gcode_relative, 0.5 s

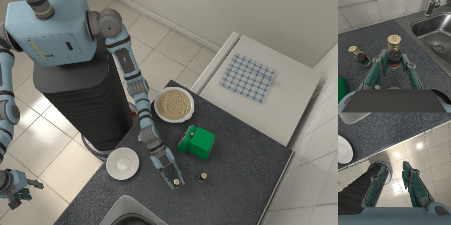R 565 -155 202, 4 9 -100, 39 -92 -7, 40. L 615 367 83, 80 33 -50, 35 -93 -5, 32. Camera 757 306 1106, -41 8 -91, 18 98 1

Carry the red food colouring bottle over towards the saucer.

T1 G91 G1 X6.8 Y56.5 Z16.9 A5.2 B-3.4 C4.8 S39.6
T2 G91 G1 X-1.5 Y-93.7 Z13.6 A4.2 B3.1 C-20.0 S0.0
